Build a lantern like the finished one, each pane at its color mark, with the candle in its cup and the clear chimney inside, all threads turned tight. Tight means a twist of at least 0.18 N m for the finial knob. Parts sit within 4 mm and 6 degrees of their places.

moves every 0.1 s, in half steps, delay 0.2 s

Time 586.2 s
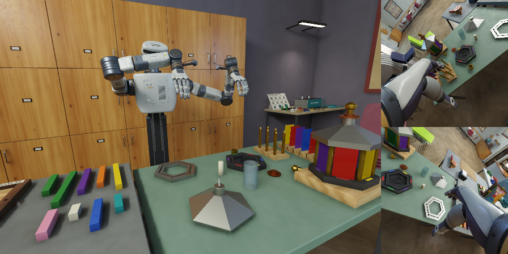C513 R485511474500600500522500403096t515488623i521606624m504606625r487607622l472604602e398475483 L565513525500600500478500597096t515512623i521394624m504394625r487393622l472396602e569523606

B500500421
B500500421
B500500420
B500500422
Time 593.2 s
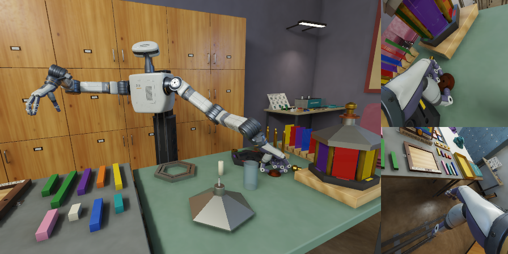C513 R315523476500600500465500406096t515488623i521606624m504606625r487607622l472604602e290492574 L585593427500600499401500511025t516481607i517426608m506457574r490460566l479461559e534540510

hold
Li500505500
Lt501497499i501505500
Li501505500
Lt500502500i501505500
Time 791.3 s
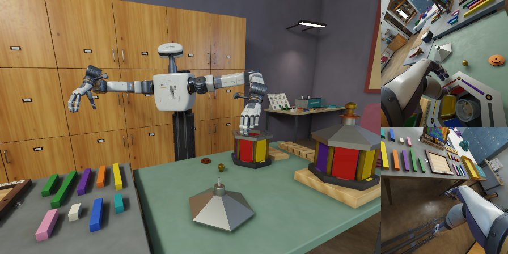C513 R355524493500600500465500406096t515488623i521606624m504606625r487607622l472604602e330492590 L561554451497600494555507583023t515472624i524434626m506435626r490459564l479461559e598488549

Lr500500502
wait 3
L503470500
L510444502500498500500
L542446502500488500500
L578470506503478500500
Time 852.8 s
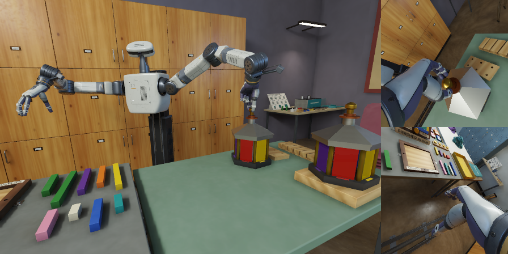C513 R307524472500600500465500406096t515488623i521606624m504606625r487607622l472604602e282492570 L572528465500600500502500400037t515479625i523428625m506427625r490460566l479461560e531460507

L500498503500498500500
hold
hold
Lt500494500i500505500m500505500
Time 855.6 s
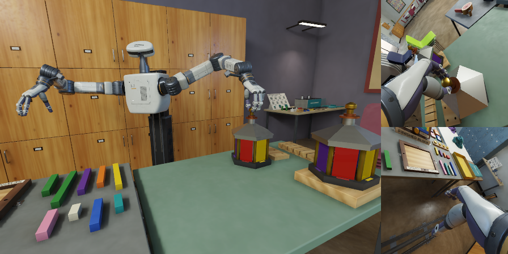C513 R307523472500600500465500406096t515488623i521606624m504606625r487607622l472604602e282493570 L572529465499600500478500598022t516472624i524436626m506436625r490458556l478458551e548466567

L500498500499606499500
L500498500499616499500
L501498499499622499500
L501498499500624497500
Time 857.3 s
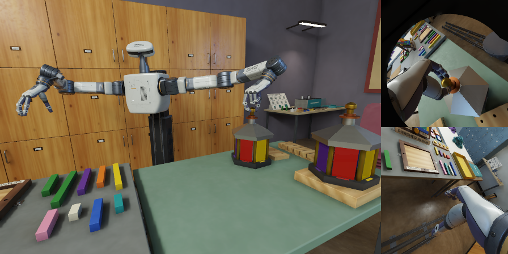C513 R307524472500600500465500406096t515488623i521606624m504606625r487607622l472604602e282492570 L572529465500600500597500524022t515472624i524436626m506436625r490457556l478458551e552492532

Lt500491497i499506498m500505498
L500498500t501500500i500501500m500501500
Lt500502500i500498500m500498500
Lt500503500i500495500m500496500
Lt499506500i500492500m500492500r500501502l500501501
Lt499504500i500493500m500493500r500500504l500500503
Li500497500r500501505l500501504
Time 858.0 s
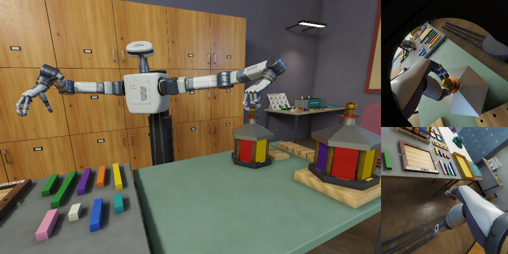C513 R307524472500600500465500406096t515488623i521606624m504606625r487607622l472604602e282492570 L572528465500600500597500524028t515475624i524432626m506432625r490457556l478458551e552492532

Lm500499500r501503505l501503504
L500498500501476499500m500501500r500503504l501502505
L500498500501432499500r500501504
L500496503501394499500
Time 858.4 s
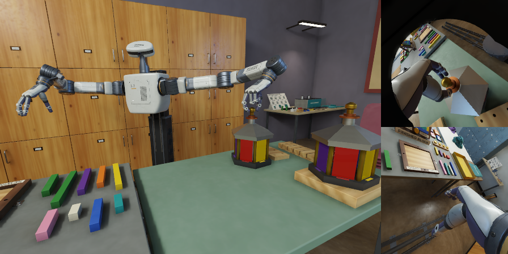C513 R307524472500600500465500406096t515488623i521606624m504606625r487607622l472604602e282493570 L572528465500600500597500524037t515479624i524427626m506427625r490459562l478461556e552492533

L500498506497378500500r500500502l500500502
L498498504497376500500
L499500501497380500500r500500501
L496500498499384501500l501500500e476418578
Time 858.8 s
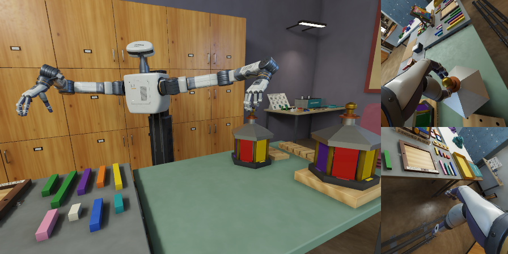C513 R307523472500600500465500406096t515488623i521606624m504606625r487607622l472604602e282493570 L572528466501600501560499580037t515479624i524427626m506428625r490460565l478461559e554485557

L497500500497394500500
L497498500497402500500
L497500500497410500500
L497500497499414501500
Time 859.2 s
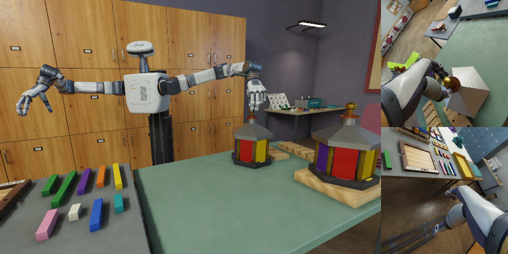C513 R307523472500600500465500406096t515488623i521606624m504606625r487607622l472604602e282492570 L572528466500600501490499600037t515479624i524427626m506428625r490460566l479461560e548467567

L499502499500418500500e438384437
L499500499500416500500
L499500499500412500500e450432424
L499500499499406501500e473468431
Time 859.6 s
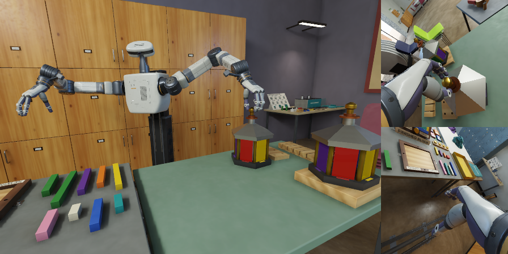C513 R307524472500600500465500406096t515488623i521606624m504606625r487607622l472604602e282492570 L572528466500600501439499579037t515479624i524427626m506428625r490460566l479461560e537445557

L501502499499394501500
L504502499500384500500
L501502499500378500500
L499502499500376500500e483516394
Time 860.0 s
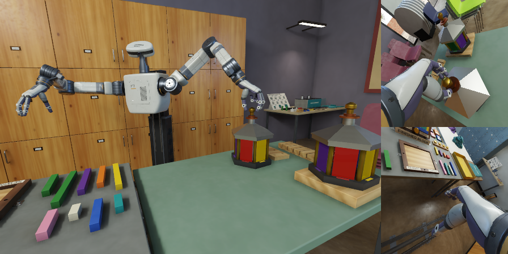C513 R307523472500600500465500406096t515488623i521606624m504606625r487607622l472604602e282492570 L571528465499600500403499525037t515479624i524427626m506428625r490460566l479461560e532441541

L500500500500376500500
L500500500501376501500
L500502500501376501500e492552408
L503502500501376501500e491556412
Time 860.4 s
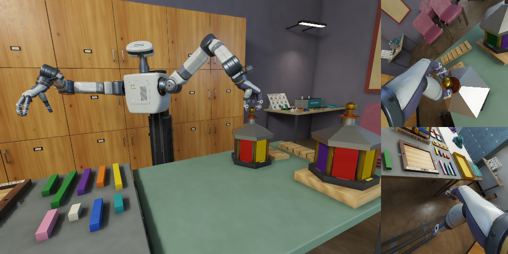C513 R307524472500600500465500406096t515488623i521606624m504606625r487607622l472604602e282492570 L572528465500600499415500447037t515479624i524427626m506428625r490460566l479461560e530445522

L501500499500376500500
L500500500500384500500
L501500501500422500500
L503500503500466500500
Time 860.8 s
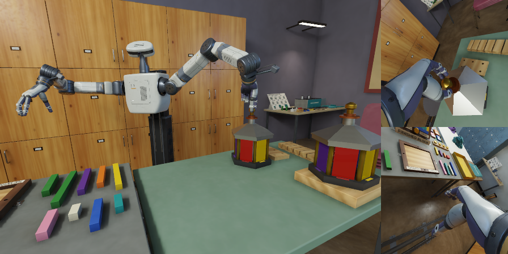C513 R307524472500600500465500406096t515488623i521606624m504606625r487607622l472604602e282492570 L571528465500600500482500402037t515479624i524427626m506428625r490460566l479461560e530457508

hold
hold
hold
Lt500495500i500506500m500505500
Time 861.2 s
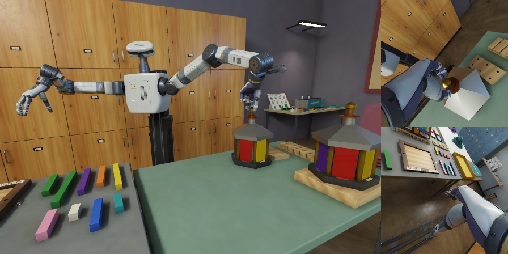C513 R307523472500600500465500406096t515488623i521606624m504606625r487607622l472604602e282492570 L572528465500600500507500400037t515479624i524427626m506428625r490460566l479461560e530460506

L501500499
Li500506500m500505500
Lt500496500i500506500m500506500
L500500500501500501500t500499500i500506500m500505500
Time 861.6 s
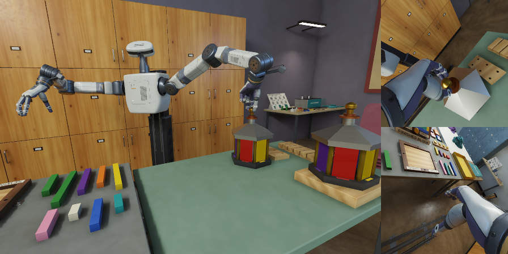C513 R307524472500600500465500406096t515488623i521606624m504606625r487607622l472604602e282492570 L572528465500600500507500400028t515475624i524432626m506432625r490460566l479461560e530460506

L500500500501508501500t500501500i500507500m500501500
L499500499500546500500t501492498i499504498m500503498e489468515
L499500499497588500500t501483496i499506498m500506497r500500497l500500498
L497500500499616501500e487426557
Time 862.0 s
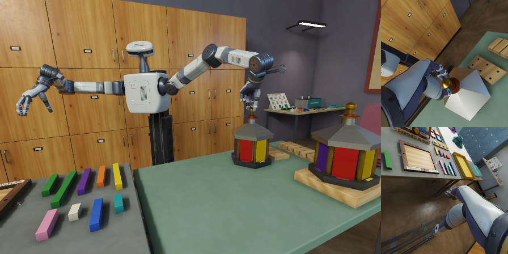C513 R307524472500600500465500406096t515488623i521606624m504606625r487607622l472604602e282492570 L572528465500600500503500400025t515476625i524437626m506435626r490460566l479461560e530459507

L496498501500624500500t500484496i499507498m500508497r500500497l501500497
L499500501500624500500t500483495i498509497m500509497r500500497l501499497
L500500500499624499500t500481494m499510496e502446589
L500500500499624499500i498509497r500500497l500500498
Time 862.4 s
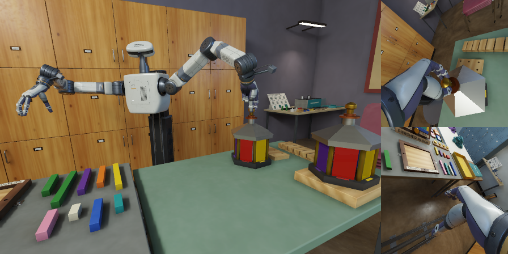C513 R307524472500600500465500406096t515488623i521606624m504606625r487607622l472604602e282492570 L571528465500600500434500425022t516473624i524437626m506435625r490460563l479461557e529446519

L499498501500624500500r500500497l500500498
L497498503500624500500l500500498e521488610
L500498503500622500500
L500500503499612499500r500499498l500499498
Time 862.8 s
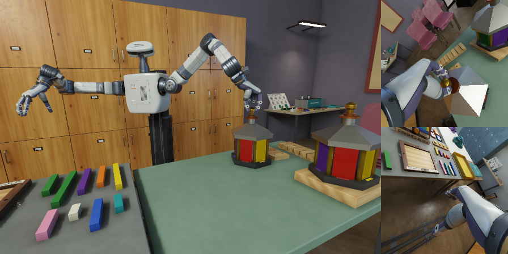C513 R307524472500600500465500406096t515488623i521606624m504606625r487607622l472604602e282493570 L571528465499600501400499498021t516472624i524437625m505435625r490460559l479460554e531440539

L501498501497600500500
L501498501497592500500
L503498500499588499500r500499499l500499499
L503498500500584500500t499483495i499508497m501509497
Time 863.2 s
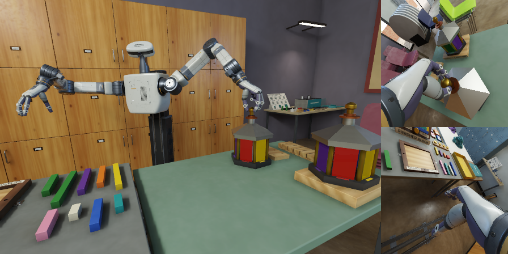C513 R307524472500600500465500406096t515488623i521606624m504606625r487607622l472604602e282493570 L571528465500600501424499565021t516472624i524437626m505435625r490459557l478459552e538446557

L503498500500584500500t498486496m501508497r499499499
L503498500500586500500t498488497i499506498m500507498r499499499
L501498499499588499500r499498499
L501498499499596499500t499485496i498507498m500508497
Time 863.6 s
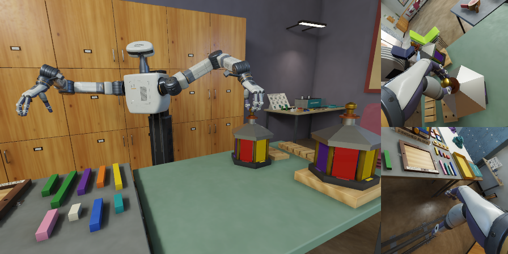C513 R307524472500600500465500406096t515488623i521606624m504606625r487607622l472604602e282493570 L572529466500600501470499595022t515473624i524437625m506435625r490458556l478458551e547465567

L501500499500606500500t499487496i499506498m500507497r500499500
L501500499500616500500t499485496i499507498m500508497
L501500499500622500500t500483495m500509497
L500500500499624499500t500481494i498508497m500510496
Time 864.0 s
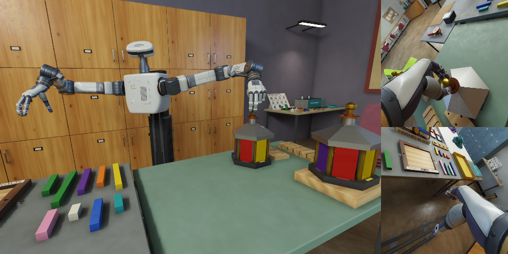C513 R307523472500600500465500406096t515488623i521606624m504606625r487607622l472604602e282493570 L572529465500600500525500597022t515473624i524437625m506435625r490457556l478458551e552481564

L500500500499624499500
L500500500501604499500
L499500501503562500500
L499500501
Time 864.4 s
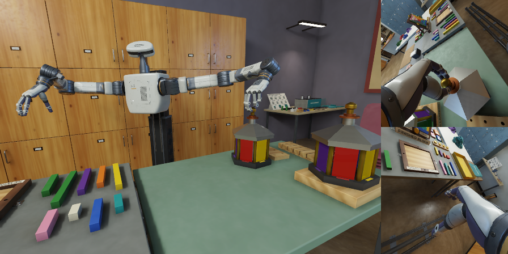C513 R307523472500600500465500406096t515488623i521606624m504606625r487607622l472604602e282493570 L572529465500600498592501540021t515472624i524437625m506434625r490457556l478458551e553491536

Lt499485495i499507498m500509496
Lt499488497i499506499m500508497
hold
hold
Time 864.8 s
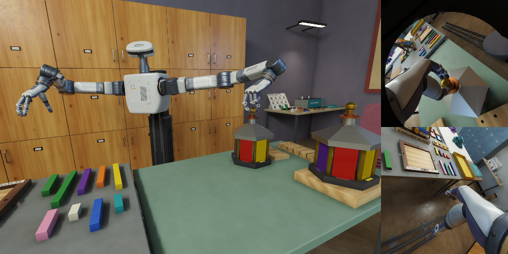C513 R307523472500600500465500406096t515488623i521606624m504606625r487607622l472604602e282493570 L572529465500600500597500524022t515472624i524437625m506434625r490457556l478458551e552492532

L500500500
hold
Lt499491498i499504499m500505498
Lt500497500i500501500m500502500
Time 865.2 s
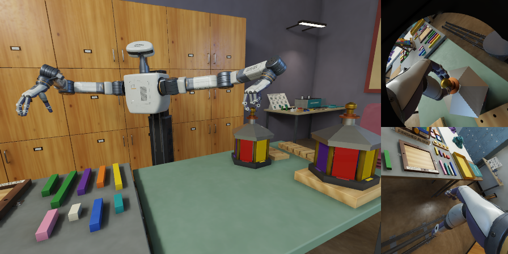C513 R307524472500600500465500406096t515488623i521606624m504606625r487607622l472604602e282493570 L572529465500600500597500524022t515473624i524437625m506434625r490457556l478458551e552492532

Lt500501500i500499500m500499500
Lt500503500i500497500m500497500
Lt500505500i500493500m500495500
Lt500507500i500490500m500493500r500500503l500500503
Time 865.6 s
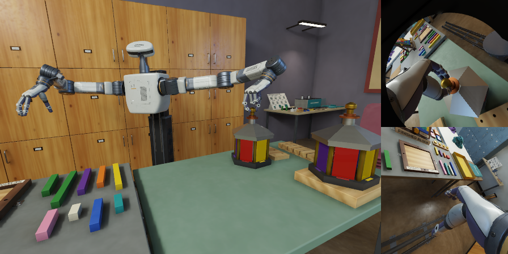C513 R307524472500600500465500406096t515488623i521606624m504606625r487607622l472604602e282493570 L572529465500600500597500524025t515474624i524436626m506433626r490457556l478458551e552492532

Lt500503500i499491499m500496500r500502506l501502505
Li499497500r500501504l500501503
L500498500500490500500t500499500r500502505l501502505
L500498500500450500500i500502500r500501504
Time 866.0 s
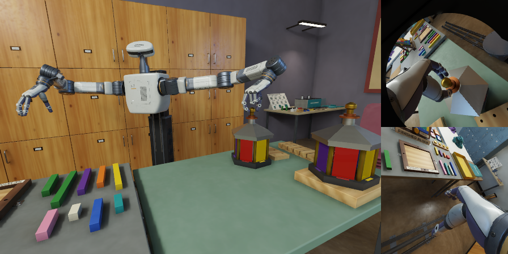C513 R307524472500600500465500406096t515488623i521606624m504606625r487607622l472604602e282493570 L572529465500600500597500524038t515480624i524426625m506427626r490458560l478460555e552492532

L501498501500408500500r500502503
L501498504500384500500r500500502l500500502
L498498504499378501500r500500502
L497498503497378500500
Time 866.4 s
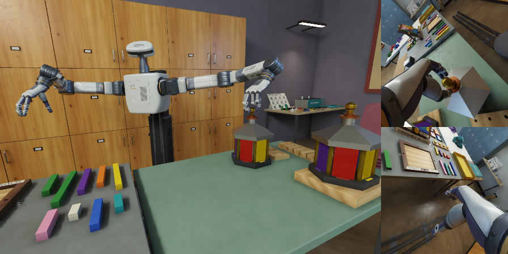C513 R307524472500600500465500406096t515488623i521606624m504606625r487607622l472604602e282493570 L572529465501600501581499559037t515479624i523428625m506427626r490460564l479461559e554488548

L497500500497380500500e478422592
L497498500497390500500
L497498500497398500500
L499498499500406500500
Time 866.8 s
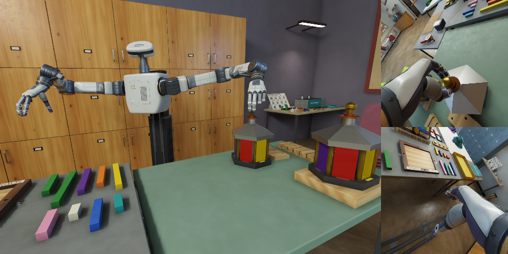C513 R307523472500600500465500406096t515488623i521606624m504606625r487607622l472604602e282492570 L572529466500600501514499599037t515479624i524428625m506427626r490460566l478461560e551475566

L499500499500412500500
L497502497499416501500
L497502497497418500500
L499500499499414501500
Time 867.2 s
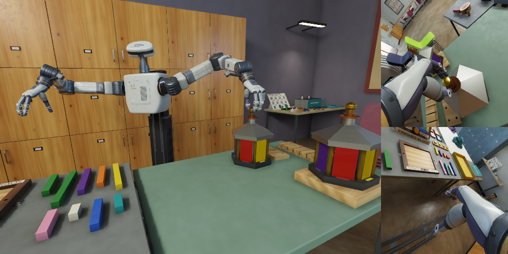C513 R307524472500600500465500406096t515488623i521606624m504606625r487607622l472604602e282492570 L572528466500600501454499589037t515479624i524428625m506427626r490460566l478461560e541451562

L499500499500410500500e464454427
L499500499500398500500
L501502499500388500500
L504502499500380500500
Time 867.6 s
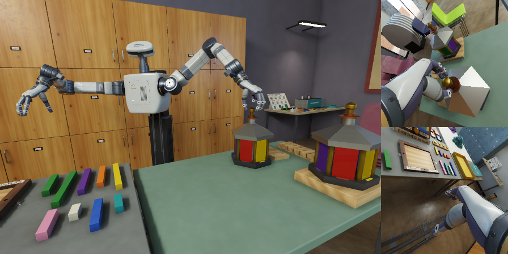C513 R307524472500600500465500406096t515488623i521606624m504606625r487607622l472604602e282492570 L571528465500600501413500550037t515479624i524428625m506427626r490460566l478461560e533440547

L501502499500376500500
L499500499500374500500e483526394
L500500500500376500500
L500502500501376501500
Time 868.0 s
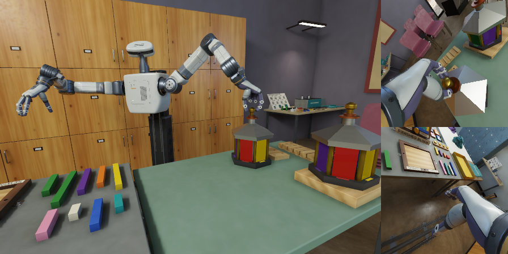C513 R307524472500600500465500406096t515488623i521606624m504606625r487607622l472604602e282492570 L572528465500600500404500473037t515479624i524428625m506427626r490460566l478461560e529442528

L500502500500376503500e495556413
L503502500500376503500
L501500499500376500500e504572432
L501500501500406500500
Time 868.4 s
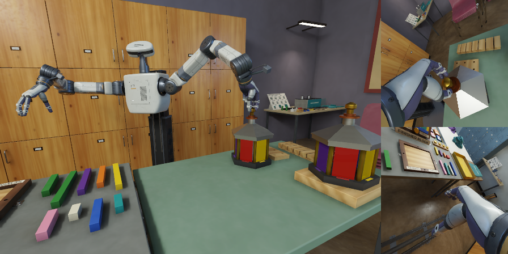C513 R307523472500600500465500406096t515488623i521606624m504606625r487607622l472604602e282492570 L571528465500600500455500411037t515479624i524428625m506427626r490460566l478461560e528452511

L501498501500452500500
hold
hold
L500500500
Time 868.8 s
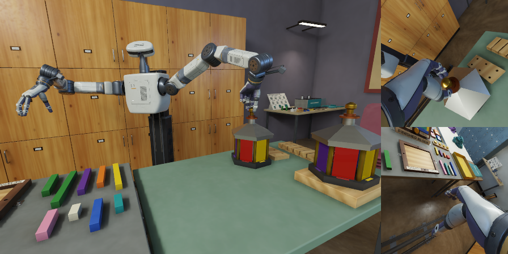C513 R308524472500600500465500406096t515488623i521606624m504606625r487607622l472604602e282492570 L572528465500600500507500400037t515479624i524428625m506427626r490460566l478461560e530460505

hold
hold
L501502499
hold
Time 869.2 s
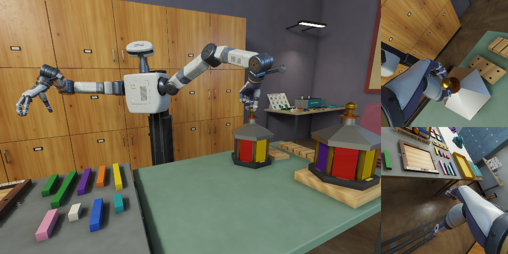C513 R307524472500600500465500406096t515488623i521606624m504606625r487607622l472604602e282492570 L572528465500600500506500400037t515479624i524428625m506427626r490460566l478461560e530460505

L500502500
hold
hold
hold
